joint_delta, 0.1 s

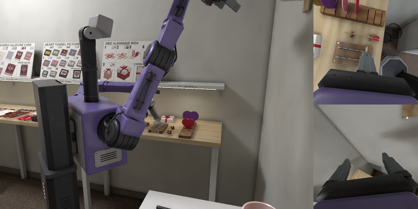R joints 156 14 72 25 68 104 -1, 546 -276 674, 89 -11 -44, -25 -93 -27, 94. L joints 120 67 66 116 86 69 -25, 513 199 97, 32 -40 -86, -78 -63 0, 1. Torso joints 561. Base. Camera -241 -913 496, 55 80 -23, 83 -56 0

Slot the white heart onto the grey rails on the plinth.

R500501500501500500501500 L494507493506495494499499 B500500500
